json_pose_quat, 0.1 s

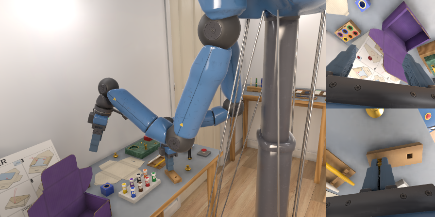R 326 -138 40, 0 0 -100, -59 81 0, 8. L 549 129 289, 32 10 -94, -30 95 0, 94. Base. Camera 63 971 697, 23 -93 -30, -97 -22 -7
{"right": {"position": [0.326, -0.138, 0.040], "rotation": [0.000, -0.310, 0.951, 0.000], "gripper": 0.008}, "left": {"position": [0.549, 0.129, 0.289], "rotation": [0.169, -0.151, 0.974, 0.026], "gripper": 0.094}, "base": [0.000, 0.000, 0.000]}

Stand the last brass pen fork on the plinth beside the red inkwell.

{"right": {"position": [0.326, -0.138, 0.044], "gripper": 0.000}}
